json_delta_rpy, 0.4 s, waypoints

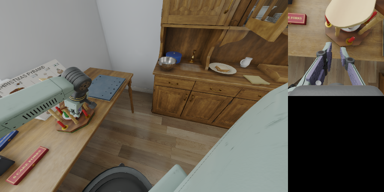R 689 64 188, 36 33 -87, 69 -72 1, 20. Base. Head -35 43. Camera 224 -47 596, 60 -42 -68, -57 -82 0

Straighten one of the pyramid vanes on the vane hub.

{"arm": {"position": {"x": -27.5, "y": 36.1, "z": 84.6}, "rotation": {"roll": -8.5, "pitch": 8.9, "yaw": 16.7}}, "base": {"forward": 0.1, "left": -0.1, "turn_left": 0.0}}
